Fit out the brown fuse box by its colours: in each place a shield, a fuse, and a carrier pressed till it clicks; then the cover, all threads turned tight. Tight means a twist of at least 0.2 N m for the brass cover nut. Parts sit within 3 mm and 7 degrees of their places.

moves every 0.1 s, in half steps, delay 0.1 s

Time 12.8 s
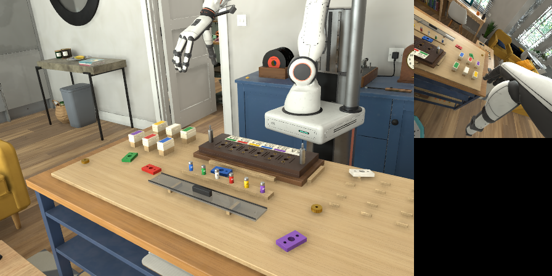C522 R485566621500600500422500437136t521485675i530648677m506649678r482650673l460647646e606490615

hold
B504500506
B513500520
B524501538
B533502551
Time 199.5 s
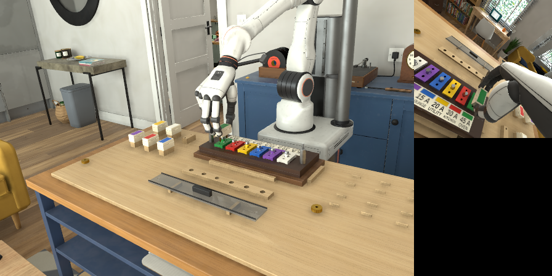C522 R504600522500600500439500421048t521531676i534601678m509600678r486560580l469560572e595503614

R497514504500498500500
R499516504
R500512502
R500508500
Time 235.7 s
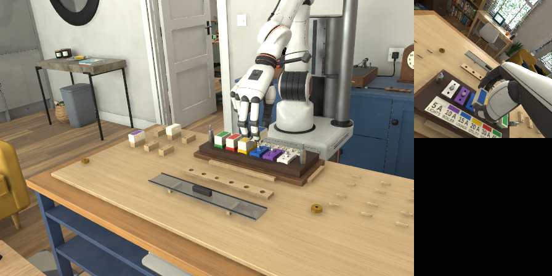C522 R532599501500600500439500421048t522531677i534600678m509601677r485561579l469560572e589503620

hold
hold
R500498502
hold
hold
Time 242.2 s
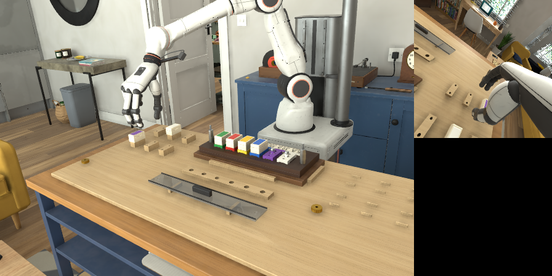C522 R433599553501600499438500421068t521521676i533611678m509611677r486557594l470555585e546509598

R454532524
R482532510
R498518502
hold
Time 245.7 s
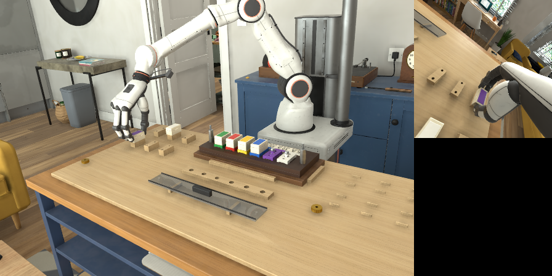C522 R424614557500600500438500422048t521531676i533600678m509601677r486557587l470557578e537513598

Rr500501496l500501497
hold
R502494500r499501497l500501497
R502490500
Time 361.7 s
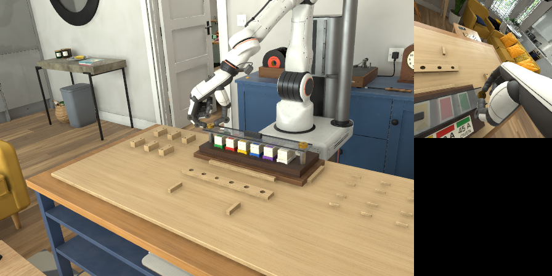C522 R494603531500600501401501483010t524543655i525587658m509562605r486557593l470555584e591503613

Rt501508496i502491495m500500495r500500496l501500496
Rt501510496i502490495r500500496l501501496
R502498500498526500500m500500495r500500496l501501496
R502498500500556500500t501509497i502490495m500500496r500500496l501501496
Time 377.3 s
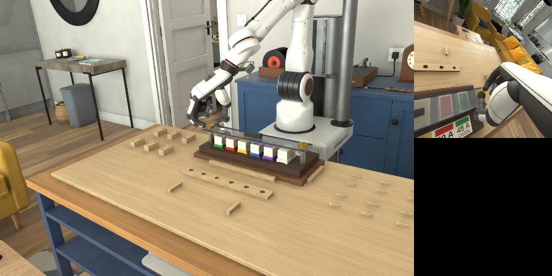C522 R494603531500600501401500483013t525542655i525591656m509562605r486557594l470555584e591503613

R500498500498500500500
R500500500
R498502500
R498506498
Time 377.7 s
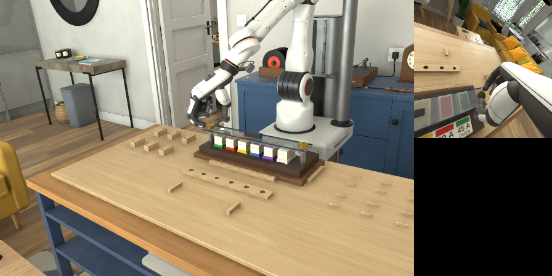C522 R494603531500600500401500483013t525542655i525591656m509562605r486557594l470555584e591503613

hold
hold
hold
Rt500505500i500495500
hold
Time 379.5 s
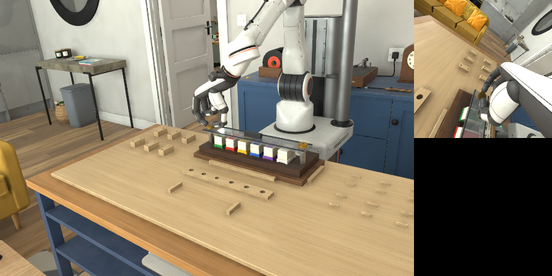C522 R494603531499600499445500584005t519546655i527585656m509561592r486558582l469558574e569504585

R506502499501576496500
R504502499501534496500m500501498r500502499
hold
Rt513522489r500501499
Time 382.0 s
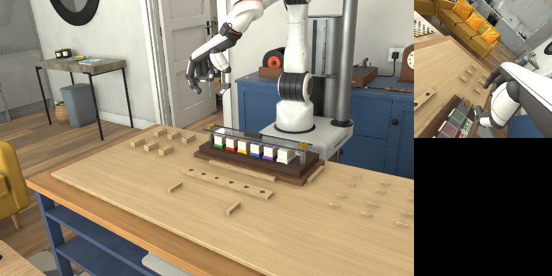C522 R495573531500600500414500551037t521526665i522606667m509561605r486558594l470556584e582501605

hold
hold
hold
hold
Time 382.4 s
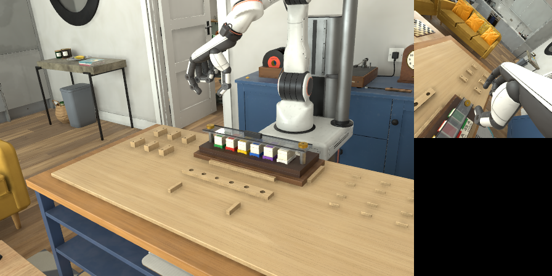C522 R495573531500600500414500551037t521526665i522606667m509561605r486558594l470556584e582501605

hold
hold
hold
hold
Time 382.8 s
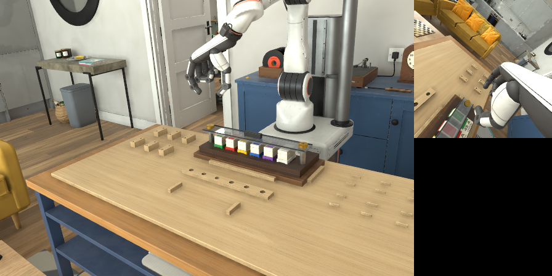C522 R495573531500600500414500552037t521526665i522606667m509561605r486558594l470556584e582501605

done
